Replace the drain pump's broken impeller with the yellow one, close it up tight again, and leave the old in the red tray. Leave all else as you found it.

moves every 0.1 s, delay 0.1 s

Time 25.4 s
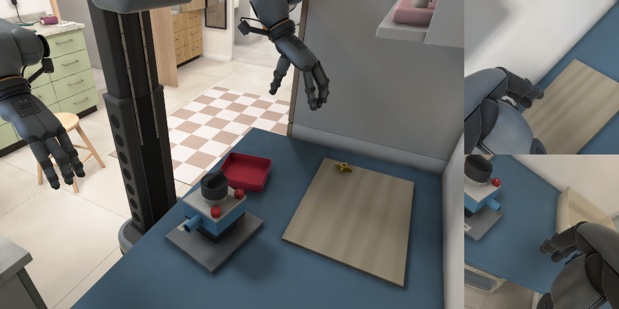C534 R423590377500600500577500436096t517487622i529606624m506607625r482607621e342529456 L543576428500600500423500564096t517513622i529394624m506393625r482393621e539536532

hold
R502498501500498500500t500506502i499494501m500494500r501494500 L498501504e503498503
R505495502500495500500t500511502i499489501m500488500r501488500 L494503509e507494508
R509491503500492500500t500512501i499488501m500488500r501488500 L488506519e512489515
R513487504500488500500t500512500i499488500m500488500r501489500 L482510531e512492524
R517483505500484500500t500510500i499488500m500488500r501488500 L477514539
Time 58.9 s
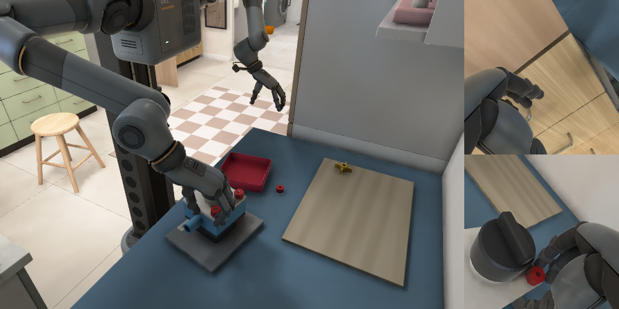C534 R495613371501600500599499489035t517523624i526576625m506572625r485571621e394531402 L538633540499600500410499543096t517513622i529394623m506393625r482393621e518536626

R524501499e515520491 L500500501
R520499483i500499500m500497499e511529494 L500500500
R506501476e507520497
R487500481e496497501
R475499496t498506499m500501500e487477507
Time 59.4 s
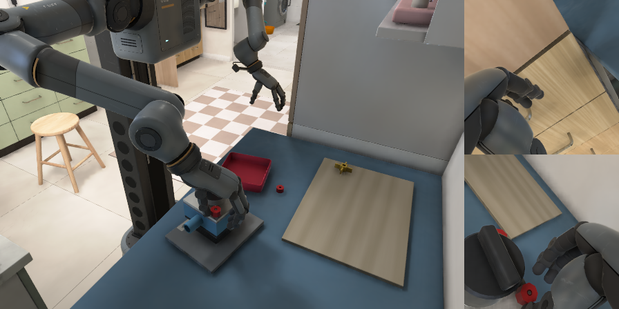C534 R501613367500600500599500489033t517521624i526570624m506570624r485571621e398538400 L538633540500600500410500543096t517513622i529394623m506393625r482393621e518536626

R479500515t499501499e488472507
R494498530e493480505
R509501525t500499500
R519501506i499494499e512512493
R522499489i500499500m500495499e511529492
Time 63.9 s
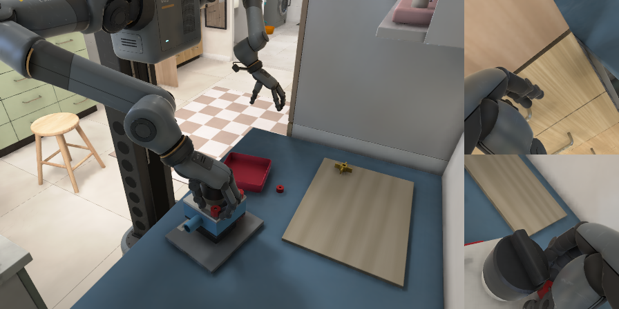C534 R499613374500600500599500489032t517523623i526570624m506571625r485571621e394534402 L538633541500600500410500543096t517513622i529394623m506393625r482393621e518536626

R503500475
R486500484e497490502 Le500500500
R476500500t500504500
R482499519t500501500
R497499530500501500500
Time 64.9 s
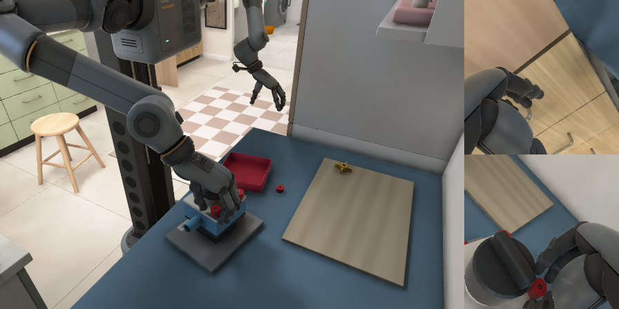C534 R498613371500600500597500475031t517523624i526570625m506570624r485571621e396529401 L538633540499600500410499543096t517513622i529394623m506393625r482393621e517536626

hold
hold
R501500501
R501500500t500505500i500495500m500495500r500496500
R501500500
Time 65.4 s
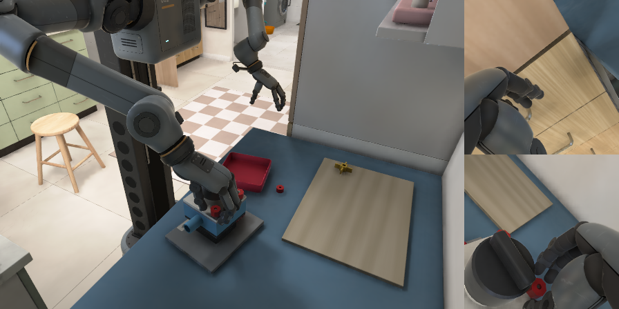C534 R498613371500600500597500475031t517523624i526570625m506570625r485571621e396529401 L538633540500600500410500543096t517513622i529394623m506393625r482393621e518536626

R501500500t500505500i500495500m500495500r500496500
Rt500504500i500495500m500495500r500496500
Rt500504500i500495500m500495500r500496500
Rt500504500i499495500m500495500r500496500
Rt500499500i500499500m500495500r500496500
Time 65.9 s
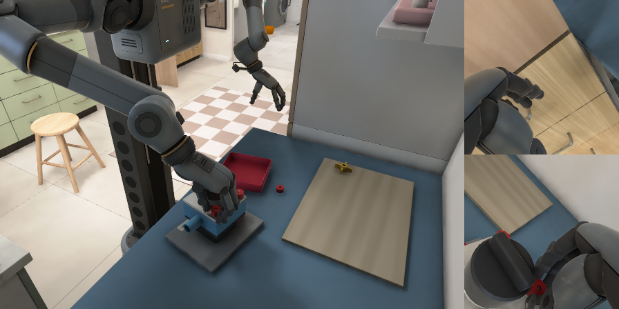C534 R499613371500600500597500475016t517529624i525562625m506562625r486564621e396530401 L538633540500600500410500543096t517513622i529394623m506393625r482393621e518536626

Rt500504499i500497499m500499499r501493500
R500500500500497500500t501510497i500495498m500499498
R500500500500490500500t501511497
R499499499500485500500m500498499
R499498499500484500500i500495498m500497499r500499500
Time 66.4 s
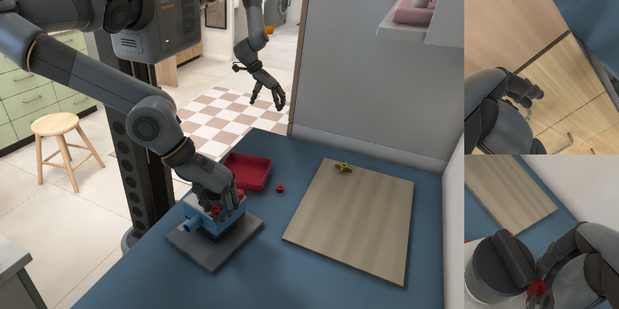C534 R498613371500600500599500488014t516531623i525562625m506562624r487556621e397528400 L538633540500600500410500543096t517513622i529394623m506393625r482393621e517536626

R500498500500484500500t501510498i499493498m500496499
R500498499501484500500t501510497
R500498500501486500500
Rt502511497i499492498
Rt502512497m500495499
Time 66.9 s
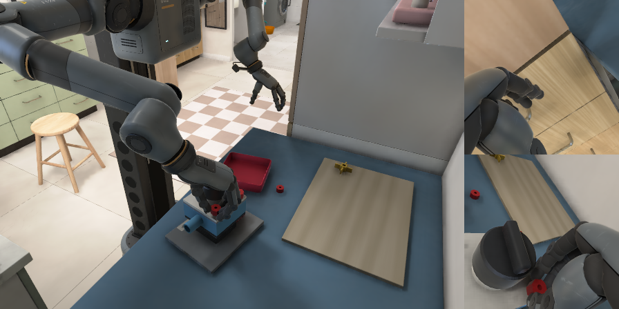C534 R499612371500600500599500512014t516532623i525561625m506562625r487556621e398535400 L538633540500600500410500543096t517513622i529394623m506393625r482393621e517536626

Rm500495498
L500500500
R501497500 L500500500
R501492500e501490500
R502487498500501500500
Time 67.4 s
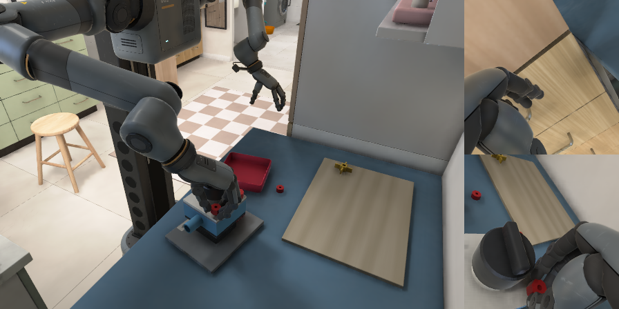C534 R499611371500600500599500512013t516531623i525561625m506561624r487556621e398535400 L538633540500600500410500543096t517513622i529394623m506393625r482393621e518536626

R506486493500504500500
R511492485500509500500
R517502475500514500500
R522511469500517500500
R524517467500518500500
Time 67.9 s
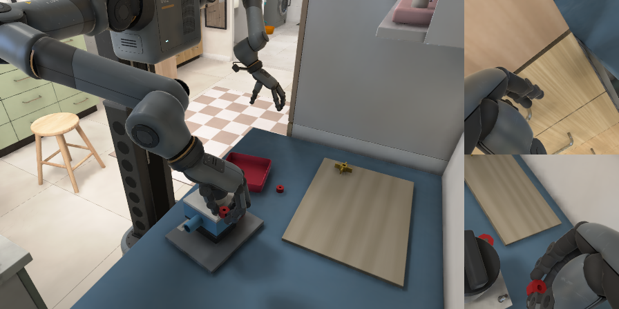C534 R504608363500600501600500496013t516531623i525561625m506561624r487556621e401535398 L538633541500600500410500543096t517513622i529394623m506393625r482393621e518536626

R524520467500518500500
R524521468499519500500
R525522468499519500500
R524522468499519500500
R523526468499519499500
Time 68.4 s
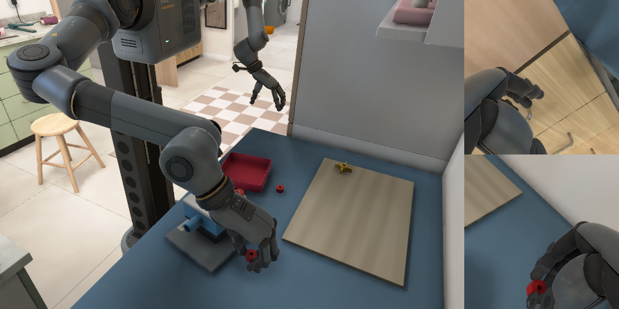C534 R518619345500600501593501463013t516531623i525561625m506561624r487556621e416553396 L538633540500600500410500543096t517513622i529394623m506393625r482393621e518536626

R522534469499518499500
R518539476499514500500
R511539486499508500500t503512496i499492497
R503534494499504500500
R499524498
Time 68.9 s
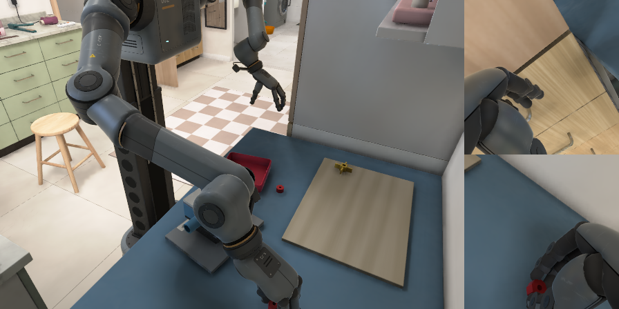C534 R527636333500600501581501442013t516531623i525561625m506561624r487556621e437566400 L538633540499600500410499543096t517513622i529394623m506393625r482393621e517536626

R498512499
R499505500
hold
hold
Rt501507499i500496499m500498500
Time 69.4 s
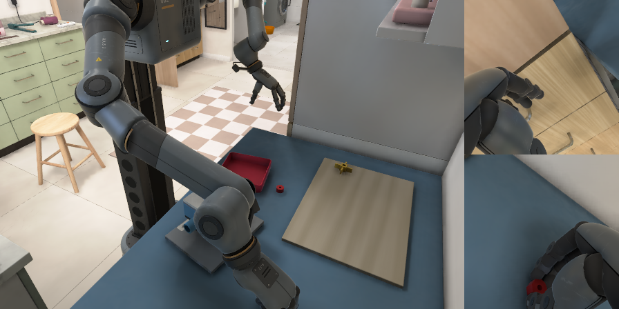C534 R527641333500600500581500441013t517531623i525561625m506561624r487556621e441568401 L538633541500600500410500543096t517513622i529394623m506393625r482393621e517536626

Rt500501500i500499500m500499500
R500500500t500499500i500501500m500501500r500501500
Rt500499500i500502500m500502500r500502500
Rt500499500i500502500m500503500r500503500
Rt500498500i500503500m500503500r500503500
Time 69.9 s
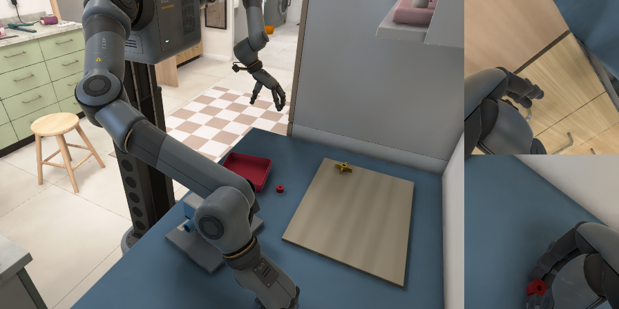C534 R527641333500600500581500441017t516529623i525563625m506563624r487557621e441568401 L538633540500600500410500543096t517513622i529394623m506393625r482393621e517536626

R501494500t500493500i501507500m500507500r499510500
R500485500t500495500r499512500
R499472502
R498462505500501500500m500502500
R497456510500502500500
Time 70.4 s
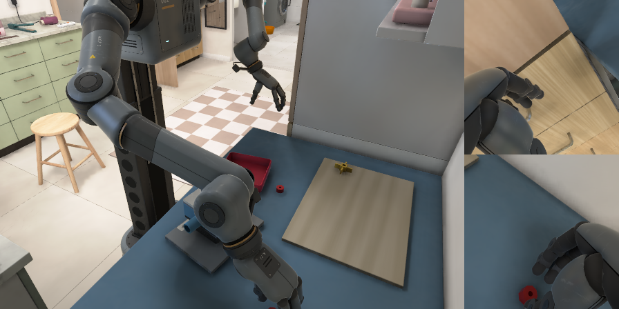C534 R527633333500600500581500441030t516524623i526570625m506570624r485570621e437566400 L538633540499600500410499543096t517513622i529394623m506393625r482393621e517536626

R495454517500503500500
R492457525500504500500e469479493
R490463532500505500500e468478495
R488470539501506500500
R487477543501507501500
